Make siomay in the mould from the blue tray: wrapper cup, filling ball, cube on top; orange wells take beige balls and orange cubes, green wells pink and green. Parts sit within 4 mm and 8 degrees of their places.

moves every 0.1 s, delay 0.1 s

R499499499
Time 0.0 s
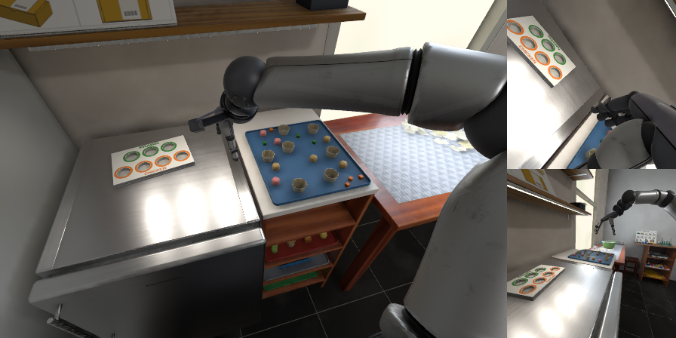C545 R486581354500600500462500592080t513490603i518589604m503590605r489590602e559527295

Rm500499500
Ri498500500m500484499r500491501
Ri496500500m500463488r500464495
Ri496500500m501453468r502446473
Ri497500500m502464463r502456456
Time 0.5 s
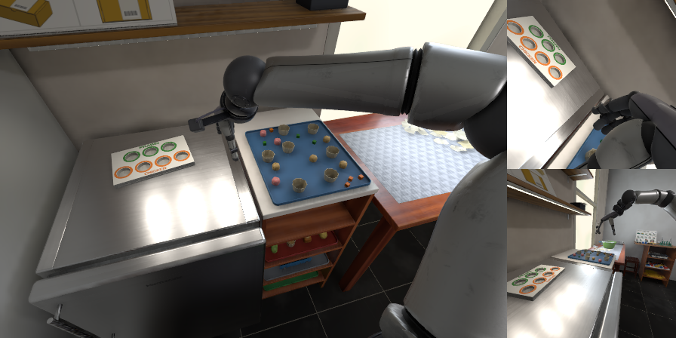C545 R485581354500600500462500592073t513490603i515589604m503562599r489566601e559527295

Rm501484473r502480460
Rm501496488
Rm500499494
Rm500500496r500500498
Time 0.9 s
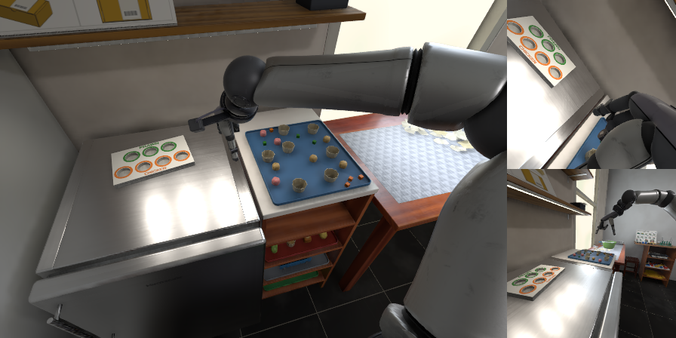C545 R485581354500600500462500592060t513490603i513589604m505537566r491534557e559527295

Rm500500497r500500499 B504502499
B513508495
B525515490
B536522485
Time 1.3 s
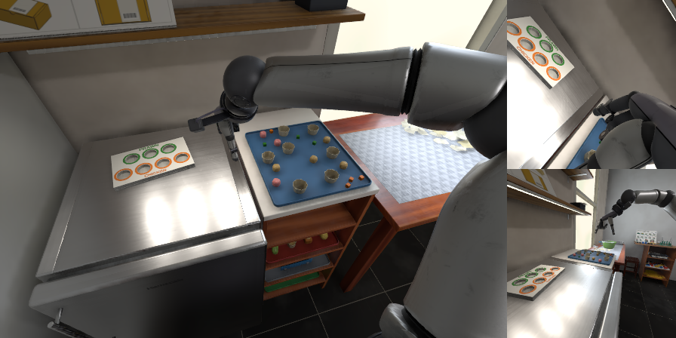C545 R485581355499600500462500592061t513489603i513589604m505537562r491534556e558527296

B545527482
B549530480
B550530480
B547527481
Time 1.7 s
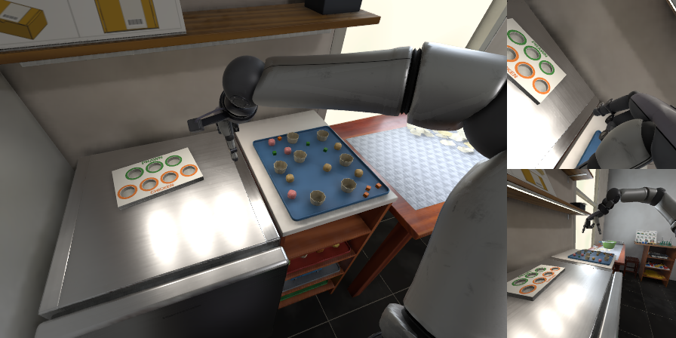C545 R485581354500600500462500592061t513489603i513589604m505537562r491534556e561526293

B540523484
B530518488
B519512492
hold
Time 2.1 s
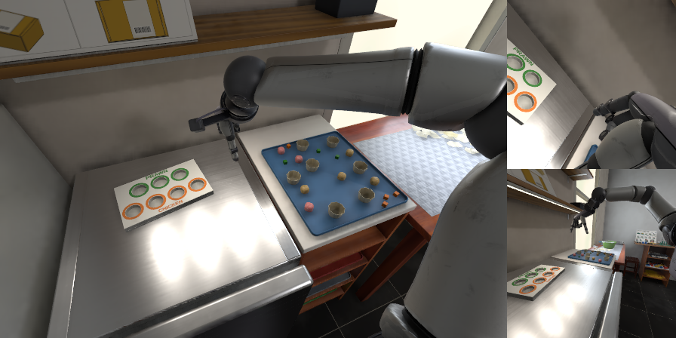C545 R486581354500600500462500592061t513489603i513589604m505537562r491534556e561526293

hold
hold
hold
R497501501
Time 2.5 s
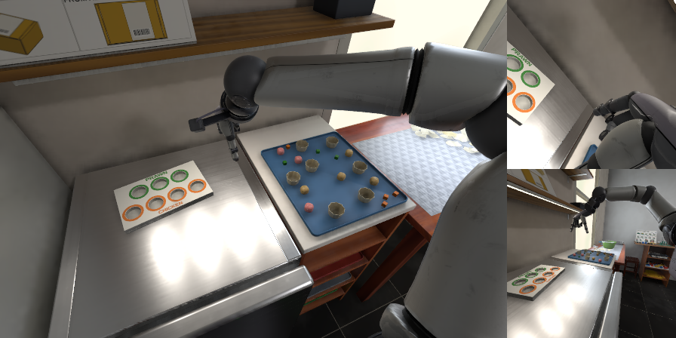C545 R485581355500600500462500592061t513489603i513589604m505537562r491534556e559527295

hold
hold
hold
hold
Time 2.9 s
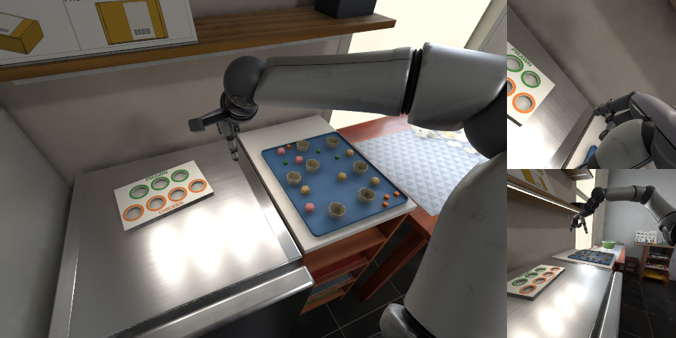C545 R486581354500600500462500592061t513489603i513589604m505537562r491534556e559527295

R498499499e506512508
Re511523516
Re514532521
Re513535521
